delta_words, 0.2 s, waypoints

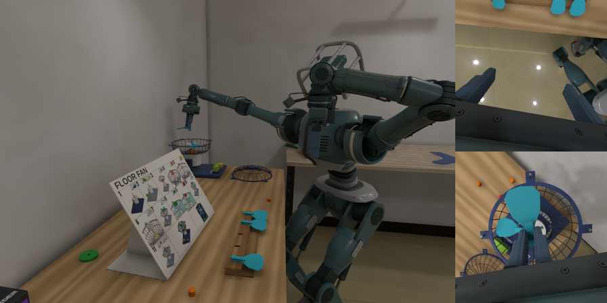R -231 220 1586, -19 97 -17, -68 -1 73, 11. L 254 176 773, -1 100 0, 33 0 95, 110. Base. Camera 507, 0 23 97, 100 0 0

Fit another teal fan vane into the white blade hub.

R left 3 down 31 near 5 tipaway 0 close 11 L right 0
